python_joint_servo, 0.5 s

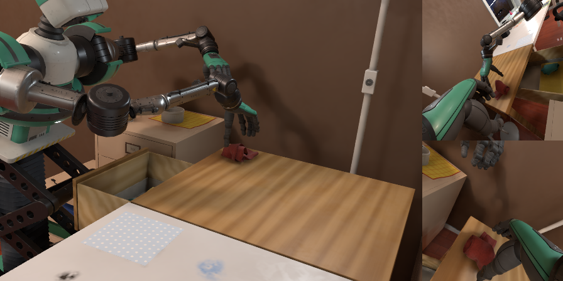R joints 94 -9 -71 55 77 -58 -16, 576 245 247, 4 8 -100, 27 96 9, 93, tips 15 -6 125, 21 101 125, 4 103 125, -13 102 122, -28 100 104. L joints 130 108 -98 110 126 -70 -51, 439 400 342, 15 -18 -97, -61 76 -24, 50, tips 15 -15 124, 21 -79 125, 4 -80 125, -13 -80 122, -27 -82 109. Torso joints 121. Base. Camera 892 -984 670, -29 90 -33, 94 33 7
right.servo_j([1.632, -0.164, -1.245, 0.966, 1.337, -1.009, -0.273])
right.gripper.move(0.093)
right.move_thumb(0.015, -0.006, 0.125)
right.move_index(0.021, 0.101, 0.125)
right.move_middle(0.004, 0.103, 0.125)
right.move_ring(-0.013, 0.102, 0.122)
right.move_little(-0.028, 0.100, 0.104)
left.servo_j([2.268, 1.883, -1.718, 1.921, 2.200, -1.230, -0.884])
left.gripper.move(0.050)
left.move_thumb(0.015, -0.015, 0.124)
left.move_index(0.021, -0.079, 0.125)
left.move_middle(0.004, -0.080, 0.125)
left.move_ring(-0.013, -0.080, 0.122)
left.move_little(-0.027, -0.082, 0.109)
torso.move(0.121)
base.move(0.000, 0.000, 0.000)

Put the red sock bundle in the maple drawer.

right.servo_j([1.648, -0.131, -1.408, 0.974, 1.450, -0.863, -0.266])
right.gripper.move(0.086)
right.move_thumb(0.015, -0.004, 0.125)
right.move_index(0.021, 0.099, 0.126)
right.move_middle(0.004, 0.100, 0.126)
right.move_ring(-0.013, 0.100, 0.122)
right.move_little(-0.029, 0.100, 0.104)
left.servo_j([2.296, 1.884, -1.739, 1.922, 2.192, -1.236, -0.879])
left.move_thumb(0.015, -0.014, 0.124)
